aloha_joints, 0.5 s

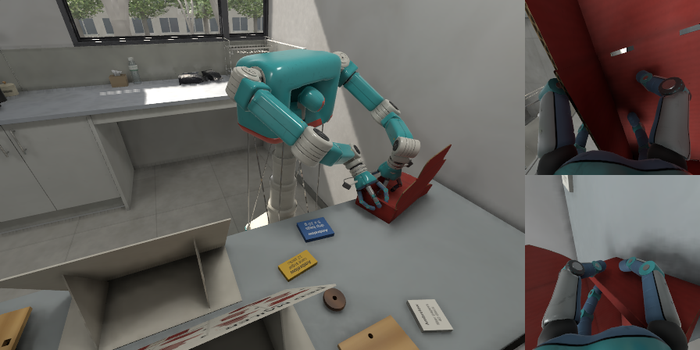R joints 70 12 -98 88 17 -90 -14, 494 -35 53, 80 -17 -58, -24 79 -57, 30, tips 0 -21 123, 22 0 123, 0 22 123, -22 0 123. L joints 53 21 -57 75 -118 101 79, 433 130 22, -21 11 -97, 91 39 -15, 86, tips 0 50 122, 50 0 123, 0 -50 123, -42 0 122. Torso joints 497. Base. Camera 687 -786 630, -61 56 -57, 68 74 0
[0.927, 0.375, -1.000, 1.311, -2.064, 1.756, 1.373, 0.68, 0.000, 0.050, 0.122, 0.050, 0.000, 0.123, 0.000, -0.050, 0.123, -0.042, 0.000, 0.122, 1.222, 0.214, -1.719, 1.539, 0.298, -1.577, -0.244, 0.24, 0.000, -0.021, 0.123, 0.022, 0.000, 0.123, 0.000, 0.022, 0.123, -0.022, 0.000, 0.123, 0.497, 0.000, 0.000, 0.000]

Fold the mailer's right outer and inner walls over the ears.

[0.919, 0.359, -1.012, 1.261, -2.050, 1.760, 1.350, 0.70, 0.000, 0.051, 0.123, 0.050, 0.000, 0.123, 0.000, -0.050, 0.123, -0.050, 0.000, 0.123, 1.239, 0.283, -1.684, 1.580, 0.388, -1.455, -0.343, 0.24, 0.000, -0.022, 0.123, 0.022, 0.000, 0.124, 0.000, 0.022, 0.123, -0.022, 0.000, 0.123, 0.497, 0.000, 0.000, 0.000]
